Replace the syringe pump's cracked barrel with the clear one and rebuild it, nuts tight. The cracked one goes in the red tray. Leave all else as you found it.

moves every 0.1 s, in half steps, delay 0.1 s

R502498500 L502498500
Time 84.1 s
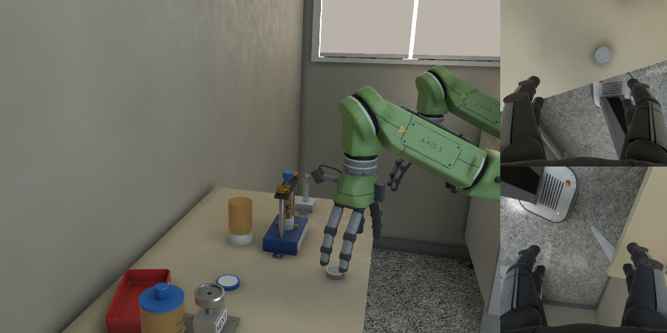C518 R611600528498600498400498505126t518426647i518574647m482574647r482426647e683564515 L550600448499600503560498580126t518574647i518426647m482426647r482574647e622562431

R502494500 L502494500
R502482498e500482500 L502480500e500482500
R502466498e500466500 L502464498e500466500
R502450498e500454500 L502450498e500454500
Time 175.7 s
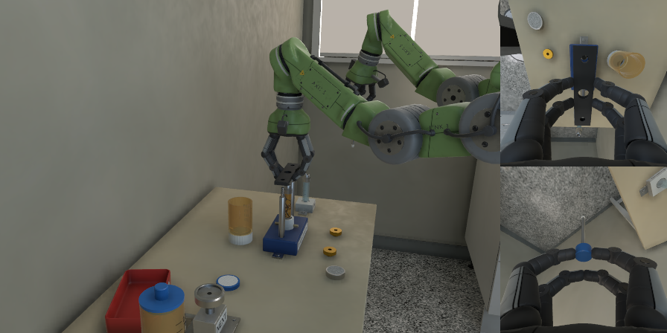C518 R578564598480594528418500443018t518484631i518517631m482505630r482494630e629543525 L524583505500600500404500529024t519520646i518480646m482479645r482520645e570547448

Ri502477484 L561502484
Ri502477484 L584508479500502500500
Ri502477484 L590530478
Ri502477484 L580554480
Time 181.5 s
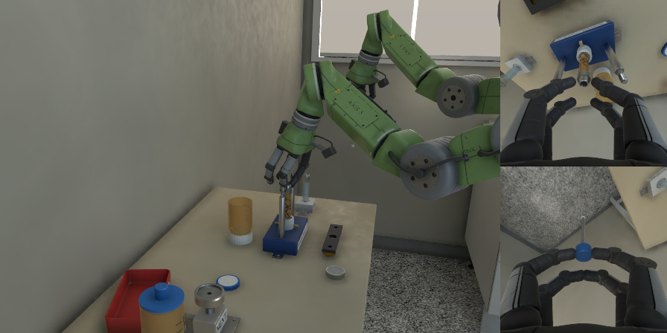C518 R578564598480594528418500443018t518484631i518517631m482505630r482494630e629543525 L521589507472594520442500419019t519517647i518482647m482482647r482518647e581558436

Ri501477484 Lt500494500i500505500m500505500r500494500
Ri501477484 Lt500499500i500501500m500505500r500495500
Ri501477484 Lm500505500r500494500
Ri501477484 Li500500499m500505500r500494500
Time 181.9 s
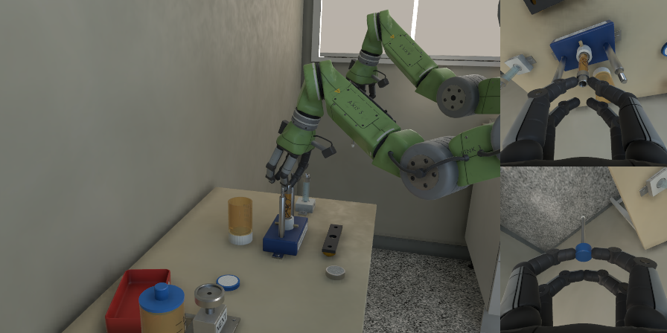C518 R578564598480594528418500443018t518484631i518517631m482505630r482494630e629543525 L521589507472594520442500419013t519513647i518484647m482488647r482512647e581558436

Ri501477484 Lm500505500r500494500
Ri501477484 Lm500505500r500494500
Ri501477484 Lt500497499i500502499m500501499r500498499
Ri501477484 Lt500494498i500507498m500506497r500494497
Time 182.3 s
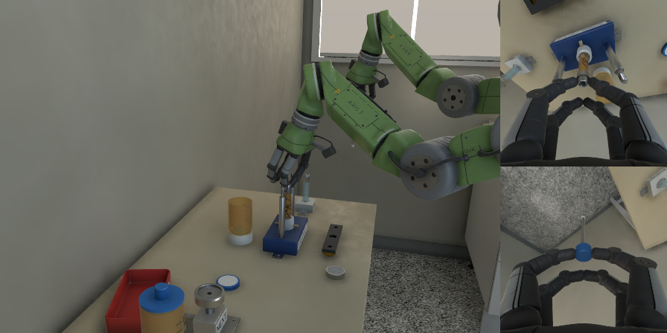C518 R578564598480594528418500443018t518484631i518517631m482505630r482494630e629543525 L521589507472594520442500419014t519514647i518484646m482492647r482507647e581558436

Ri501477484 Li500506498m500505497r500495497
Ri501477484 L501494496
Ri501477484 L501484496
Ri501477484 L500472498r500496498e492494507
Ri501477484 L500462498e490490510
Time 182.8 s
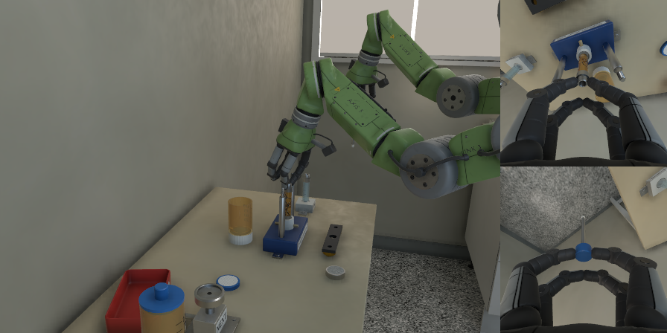C518 R578564598480594528418500443018t518484631i518517631m482505630r482494630e629543525 L521588507472594520442500419012t519512647i518484646m482493646r482506646e581558436

Ri501477484 L500460498e489488512
Ri501477484 L501466496i500507498m500505498r500495498
Ri501477484 L503478497t500495498i500508497m500506497r500494497
Ri501477484 Lt500494498i500509497m500507497r500493497
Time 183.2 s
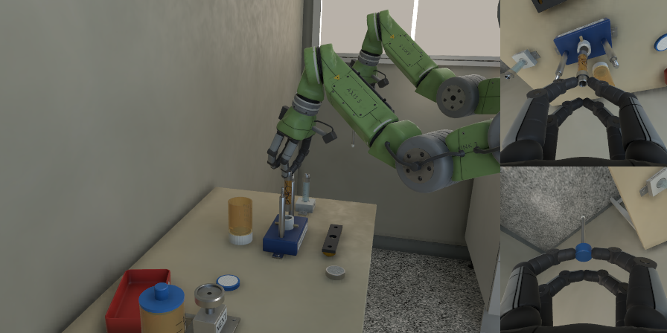C518 R578564598480594528418500443018t518484631i518517631m482505630r482494630e629543525 L521580507472594520442500419011t519512647i518485646m482493646r482506646e580556438

Ri501477484 L500496498i500510496m500508496r500492496
Ri501477484 Lt500493497m500509496r500491496
Ri501477484 L501498496
Ri501477484 L497492497500502500500i500510497
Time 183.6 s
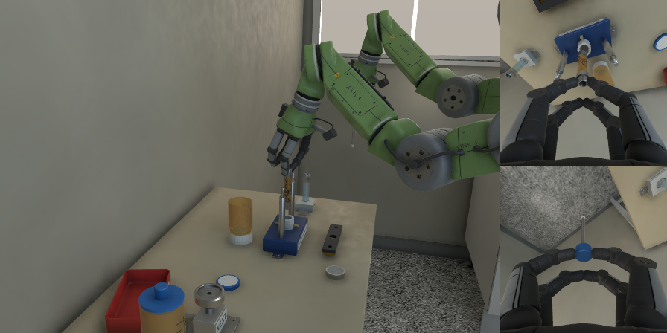C518 R578564598480594528418500443018t518484631i518517631m482505630r482494630e629543525 L521580507472594520442500419011t519512647i518485646m482493645r482505646e580555438

Ri501477484 L486482499500504500500
L467466499498510500500
L446448495498516502500
L434448474495520503500
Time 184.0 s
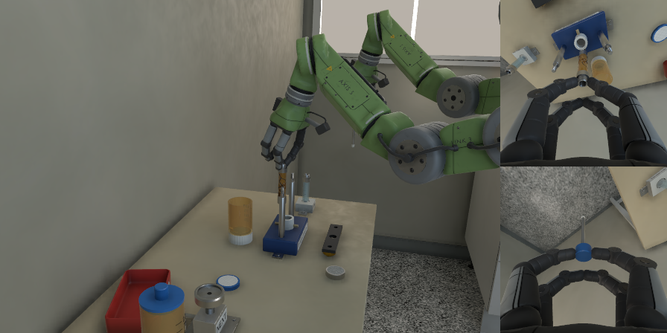C518 R578564598480594528418500443018t518484631i518517631m482505630r482494630e629543525 L516575507473594520438499422010t519512647i518485646m482493645r482505646e577553440

L428464446495522503500
L428482417495526503500
L426492396495530505500
L424496388494532507500
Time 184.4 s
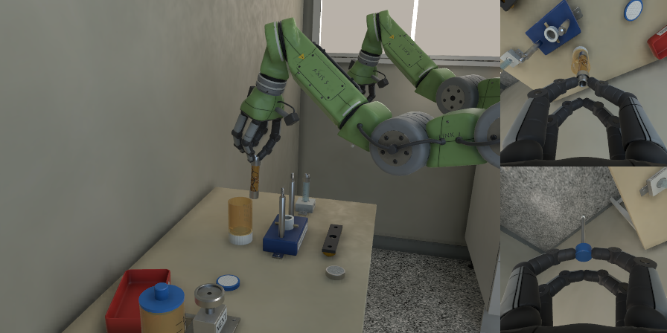C518 R578564598480594528418500443018t518484631i518517631m482505630r482494630e629543525 L500569495475594522425495434010t519512647i518485646m482493645r482505646e568548439

L422498385493530505500
L422498387493530505500
L424498388494530507500
L424498388494532507500
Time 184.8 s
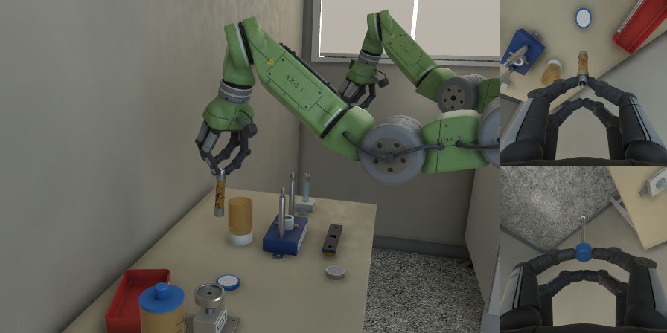C518 R578564597480594528418500443018t518484631i518517631m482505630r482494630e629543525 L484569471477594524412490453010t519512647i518485646m482493645r482505646e560548429

L424498388494532507500
L424498388492530507500
L426498388494530507500
L431508400494528507500
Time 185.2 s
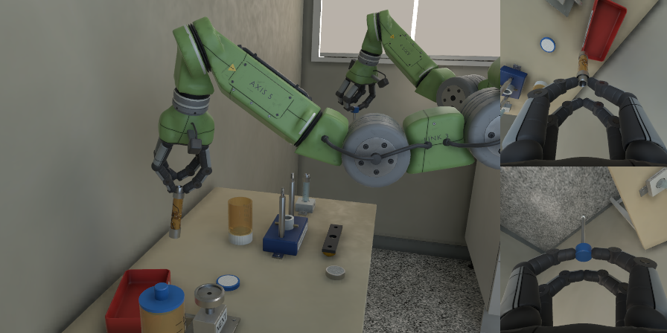C518 R578564597480594528418500443018t518484631i518517631m482505630r482494630e629543525 L467569448478594525404485475010t519512647i518485646m482493645r482505646e550545420

L444526417495524505500
L463548443497520505500
L480572469497514505500
L494576489497508503500
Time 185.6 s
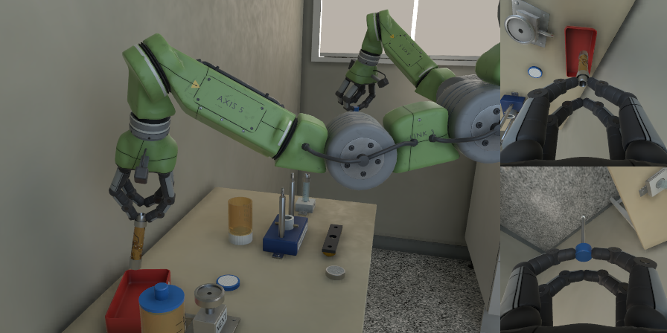C518 R577564597480594528418500443018t518484631i518517631m482505630r482494630e629543525 L456576432480594527402482492010t519512647i518485646m482493645r482505646e541543412

L500560498497504503500
L504534501
L504514501500502502500
Le493506503
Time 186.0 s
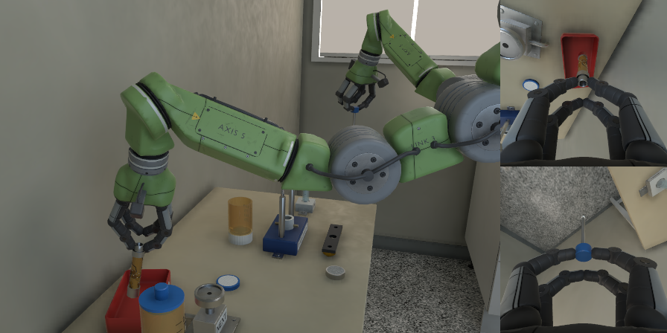C518 R578564597480594528418500443018t518484631i518517631m482505630r482494630e629543525 L455588431480594526402480496010t519512647i518485646m482493645r482505646e543548411

L502498500500500500500
hold
hold
L504498501
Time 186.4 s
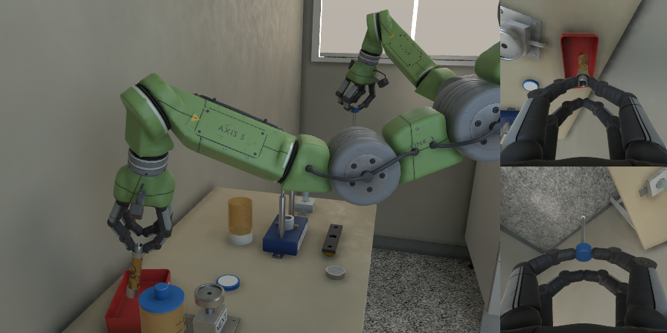C518 R578564597480594528418500443018t518484631i518517631m482505630r482494630e629543525 L455588431480594526402480496010t519512647i518485646m482493645r482505646e542549411

hold
L506496501
L506496501
L506498501
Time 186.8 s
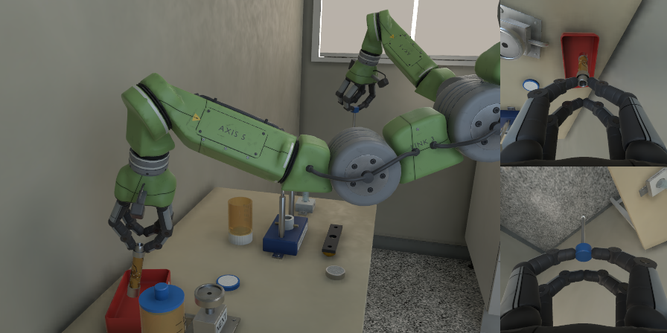C518 R578564597480594528418500443018t518484631i518517631m482505630r482494630e629543525 L456588431480594526402480496010t519512647i518485646m482493645r482505646e543549411

hold
hold
L501510496
L500526492
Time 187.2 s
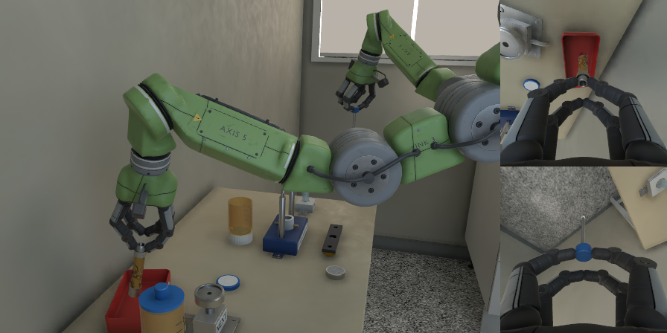C518 R578564597480594528418500443018t518484631i518517631m482505630r482494630e629543525 L456588432480594526402480496010t519512647i518485646m482493645r482505646e543549411

L499542487
L499546487
L502540492t500494498i500511496
L502528500
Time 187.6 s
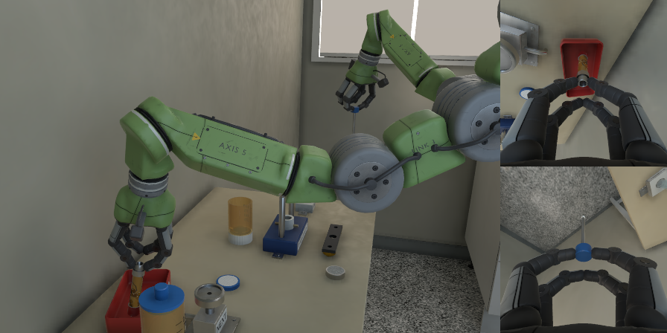C518 R578564597480594528418500443018t518484631i518517631m482505630r482494630e629543525 L455597429480594526402481496010t519512647i518485646m482493645r482505646e544551410

L503516515
L500504529
L500504537
L500508541
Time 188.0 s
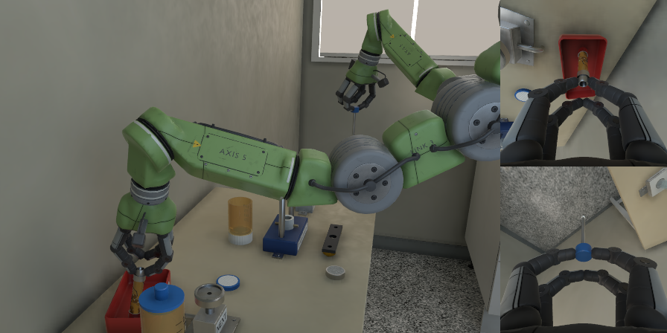C518 R578564597480594528418500443018t518484631i518517631m482505630r482494630e629543525 L455600433480594526402480496010t519512647i518486646m482493645r482505646e544552412

L497512542
L496514540
L496518538
L497520534
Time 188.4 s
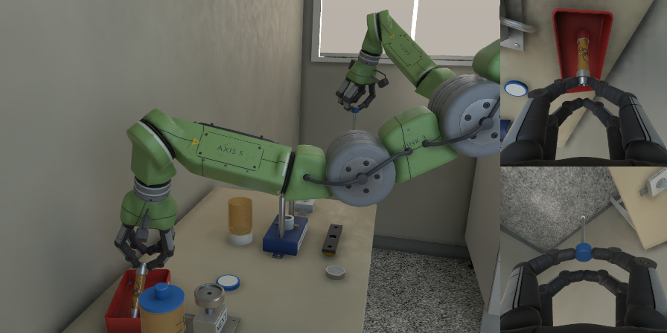C518 R578564598480594528418500443018t518484631i518517631m482505630r482494630e629543525 L454603442480594526402480496010t519512647i518486646m482493645r482505646e543551415

L496524528
L496528520
L494530509
L495532503
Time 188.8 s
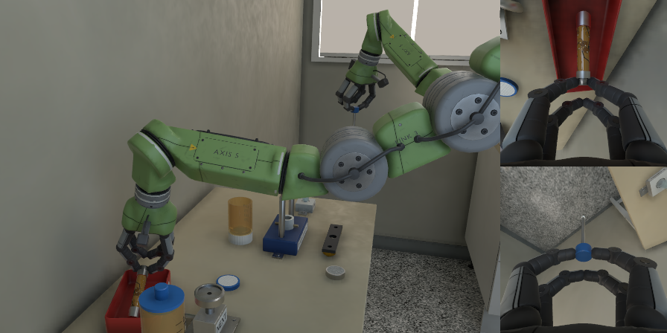C518 R578564597480594528418500443018t518484631i518517631m482505630r482494630e629543525 L452609448480594526402481496010t519512647i518486646m482493645r482505646e541550418

L496532499
L496532499
L497528497
L498524498t500495498i500507497m500506498r500494497
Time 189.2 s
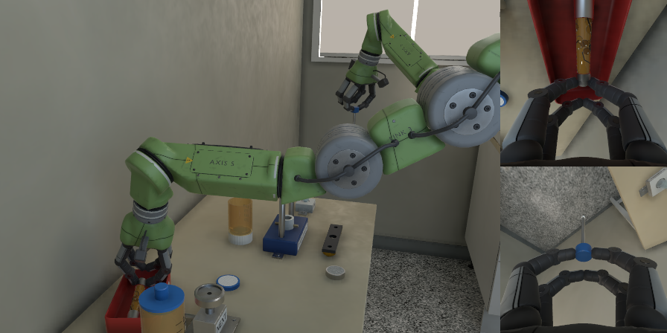C518 R578564597480594528418500443018t518484631i518517631m482505630r482494630e629543525 L451616448480594526402481496010t519512647i518486646m482493645r482505646e540549419

L498512498t500498499i500503499m500502499r500498499
Lt500501500i500499500m500499500r500501500
L502496500t500501500i500499500m500499500r500501500
Lt500502500i500498500m500498500r500502500
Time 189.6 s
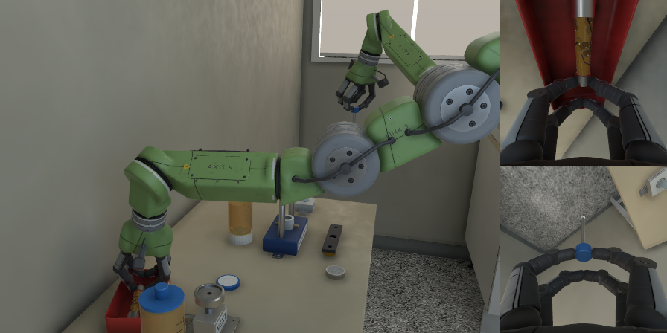C518 R578564597480594528418500443018t518484631i518517631m482505630r482494630e629543525 L450619448480594526402480496013t519513647i518484646m482492646r482506646e538548419

Lt500502500i500498500m500498500r500502500
Lt500505500i500494500m500493500r500507500
Li500495500m500492500r500510500
Lt500502499i500495500
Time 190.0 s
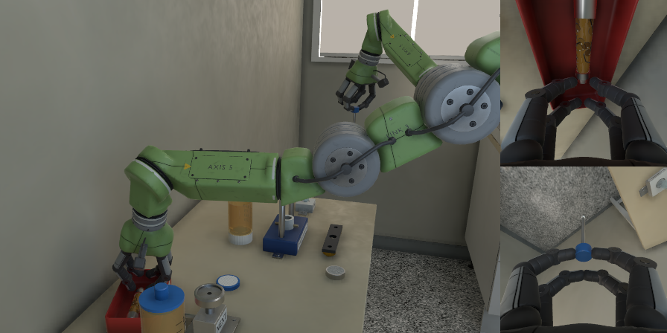C518 R578564597480594528418500443018t518484631i518517631m482505630r482494630e629543525 L450619448480594526402480496019t519517647i518481646m482488646r482510646e539549419

Lm500495500
Li500497501m500497501
hold
hold
hold
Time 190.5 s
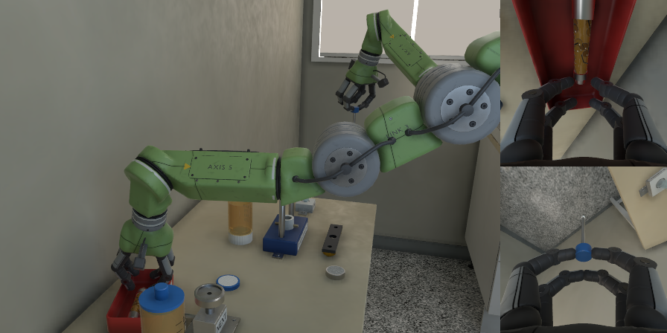C518 R578564597480594528418500443018t518484631i518517631m482505630r482494630e629543525 L450619448480594526402480496024t519518646i518477647m482482647r482517646e539548419

L502498498i500499500
hold
L500498498
hold
L502498498i500501500
Li500503500
Li500504500
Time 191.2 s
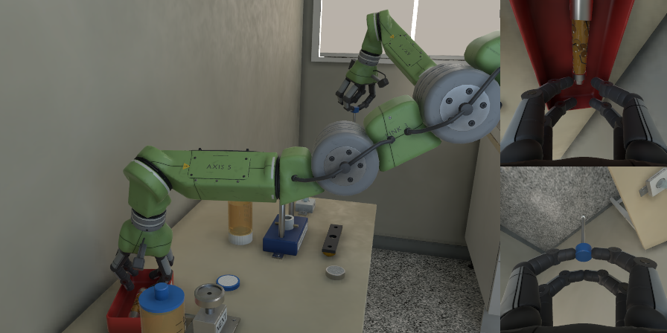C518 R578564597480594528418500443018t518484631i518517631m482505630r482494630e629543525 L450619448480594526402480496025t519518646i518477647m482482647r482518646e538548419

Li500504500
hold
hold
hold
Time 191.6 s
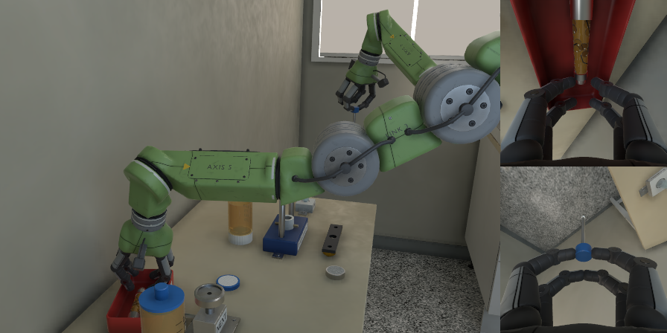C518 R578564597480594528418500443018t518484631i518517631m482505630r482494630e629543525 L450619448480594526402480496021t519518646i518481647m482482647r482518646e538548419

L502480498
L504458501
L512430509500498500500
L522408521500496498500
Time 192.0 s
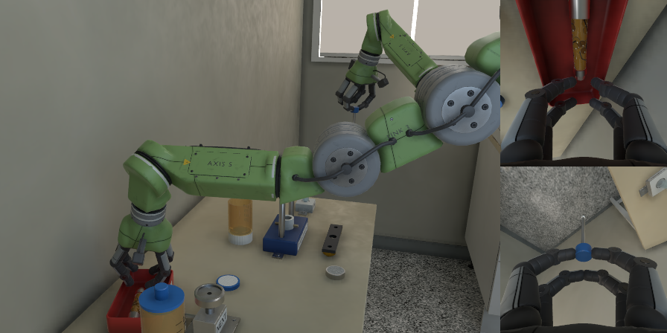C518 R578564597480594528418500443018t518484631i518517631m482505630r482494630e629543525 L450615448480594526402480496020t519518646i518481647m482482647r482518646e539549419

L535390538503494497500
L546384553503492495500e515494524
L559390568503490495500e516494532
L565402577504490493500e515492536
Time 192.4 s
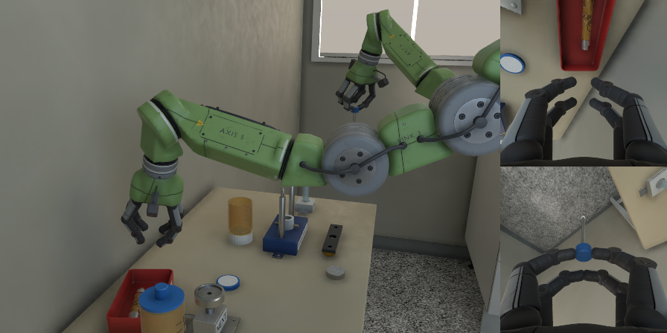C518 R578564597480594528418500443018t518484631i518517631m482505630r482494630e629543525 L456594455480594527402482491020t519518646i518481647m482482647r482518646e543549422

Re498500502 L575426590504492493500e524492540
L584450598504492493500
L590474605504492493500
L594490608506492493500
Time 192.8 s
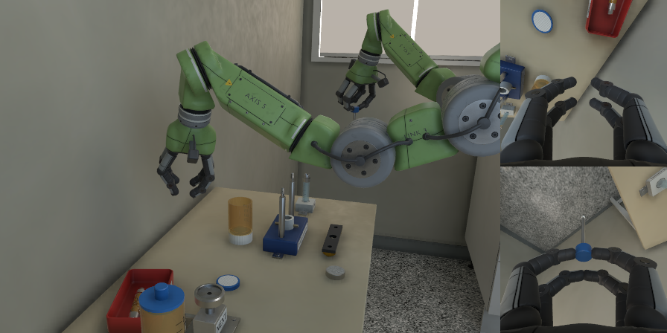C518 R578564598480594528418500443018t518484631i518517631m482505630r482494630e629543525 L471578473481594527402485484020t519518646i518481647m482482647r482518646e549549430

L593498610505492495500
L592500607503490495500
L592500607503490495500
L592498607505492495500
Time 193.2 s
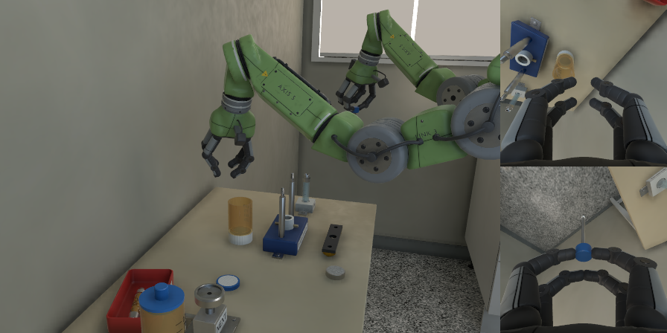C518 R578564598480594528418500443018t518484631i518517631m482505630r482494630e629543525 L490577497482594528403489477020t519518646i518481647m482482647r482518646e559551438

L592500605504494493500
L591498603503492495500
L590498605505492495500
L592500605505492495500
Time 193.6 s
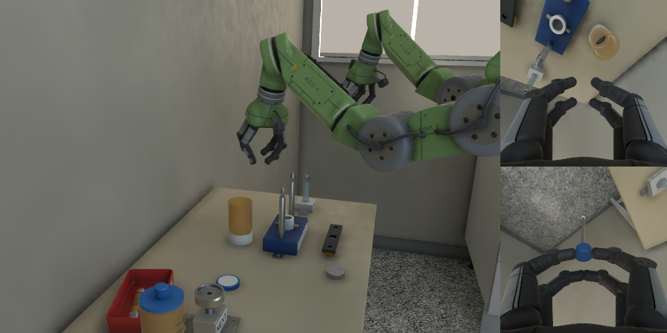C518 R578564598480594528418500443018t518484631i518517631m482505630r482494630e629543525 L507577517484594529404493472020t519518646i518481647m482482647r482518646e566549448

L591510603503492495500
L587522600503492495500
L579542590505492495500e527496545
L566554575505494497500e525502536
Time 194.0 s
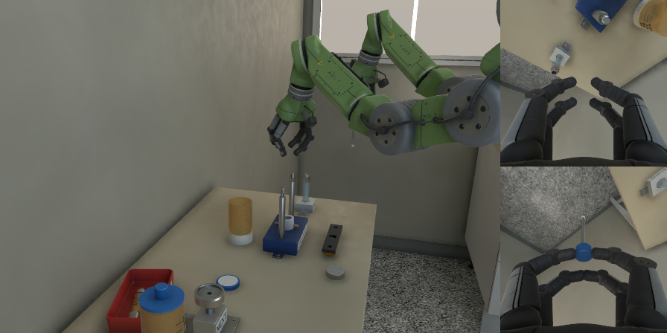C518 R578564598480594528418500443018t518484631i518517631m482505630r482494630e629543525 L528579542486594530406497465020t519518646i518481647m482482647r482518646e573545460

Re497500503 L546550551503496497500e517504526
L527532528
L510516508
L502504498502500500500
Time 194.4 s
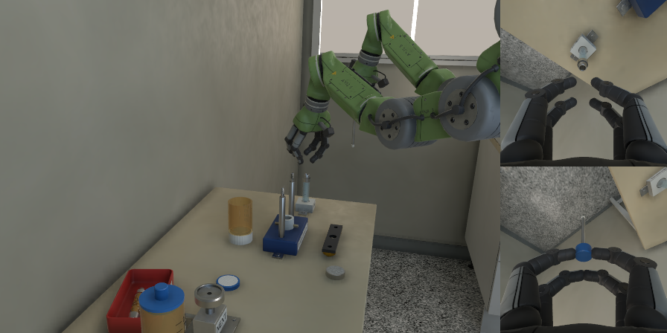C518 R578564598480594528418500443018t518484631i518517631m482505630r482494630e629543525 L539588555487594531408500461020t519518646i518481647m482482647r482518646e577546466

hold
L501498496
hold
hold
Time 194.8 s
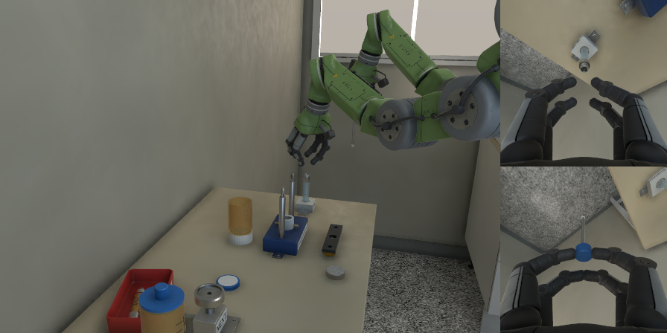C518 R578564598480594528418500443018t518484631i518517631m482505630r482494630e629543525 L539590555487594531408500461020t519518646i518481647m482482647r482518646e577546466

L499498496
hold
hold
hold
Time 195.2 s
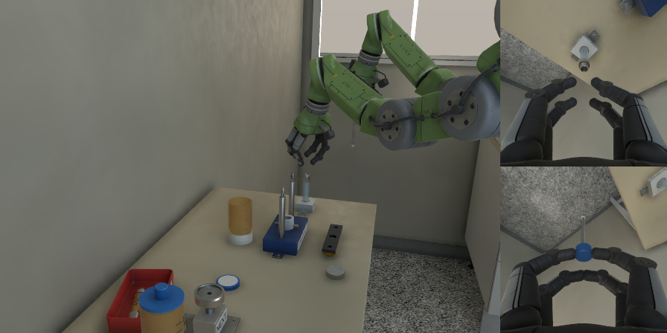C518 R578564598480594528418500443018t518484631i518517631m482505630r482494630e629543525 L539590555487594531408500461020t519518646i518481647m482482647r482518646e577546466

L501508496t500502501i500499500m500498500r500502501e501490496
L501520496e501494494
L499532496t500502500r500502500e501504494
L499538494
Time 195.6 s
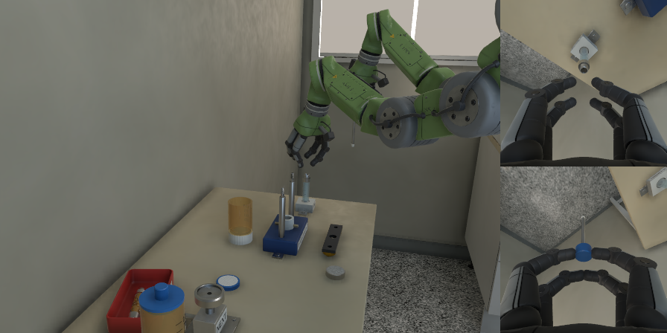C518 R578564598480594528418500443018t518484631i518517631m482505630r482494630e629542525 L539592555487594531408500461022t519519647i518481647m482481647r482519647e578545465

L499530496
L501522496
hold
L503502497
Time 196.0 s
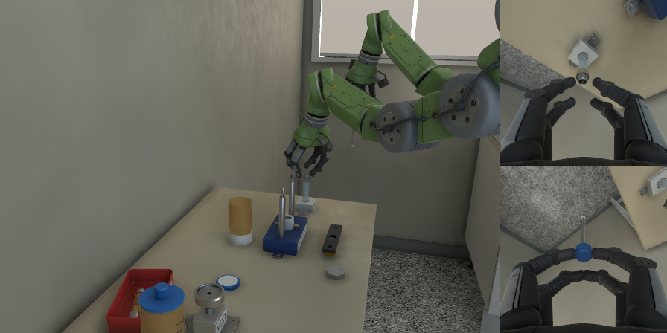C518 R578564598480594528418500443018t518484631i518517631m482505630r482494630e629543525 L539599555487594531408500461023t519520646i518481647m482480647r482520646e578547464

hold
Lt500498500i500504500m500503500r500498500
Lt500495500i500506500m500506500r500496500
hold
Lt500495500i500506499m500506499r500496500
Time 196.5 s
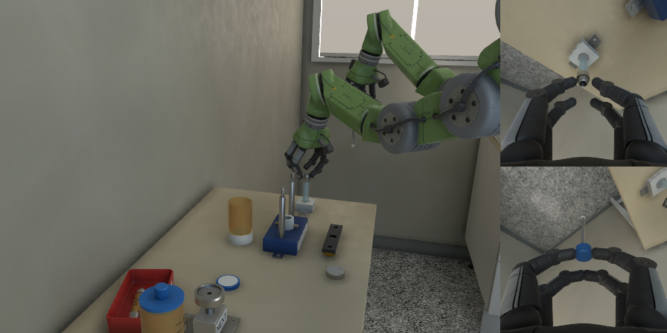C518 R578564598480594528418500443018t518484631i518517631m482505630r482494630e629543525 L539599555487594531408500461019t519518646i518483647m482482647r482518646e578547464

Lt500495500i500506499m500506499r500496500
Lt499500500i500501499m500505500r500496500
Lm500504500r500496500
Lm500504500r500496500
